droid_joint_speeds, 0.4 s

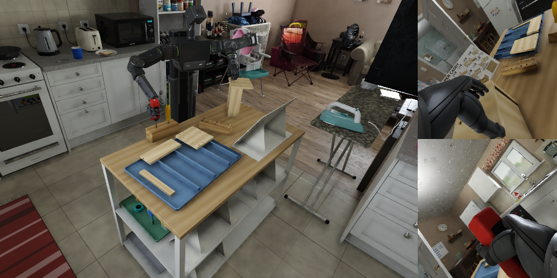R joints 84 69 -119 84 141 60 42, 632 -515 1003, 98 17 6, 15 -96 23, 0, tips 21 29 101, 15 48 96, 5 36 89, -9 38 96, -24 50 92. L joints 115 42 -101 120 75 -69 68, 489 79 1065, 1 0 -100, -96 27 -1, 70, tips 13 2 104, 18 -80 105, 4 -81 105, -11 -81 102, -24 -82 89. Torso joints 691. Base. Camera 1744 -945 1646, -67 47 -57, 53 84 7

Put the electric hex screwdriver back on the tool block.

[-0.11, -0.06, 0.01, -0.09, -0.04, 0.05, 0.10, 1.00, 0.000, 0.000, 0.000, 0.000, 0.000, 0.000, 0.000, 0.000, 0.000, 0.000, 0.000, 0.000, 0.000, 0.000, 0.000, 0.00, 0.00, 0.00, 0.00, 0.00, 0.00, 0.00, 0.14, 0.000, 0.000, 0.000, 0.000, 0.000, 0.000, 0.000, 0.000, 0.000, 0.000, 0.000, 0.000, 0.000, 0.000, 0.000, 0.000, 0.000, 0.000, 0.000]
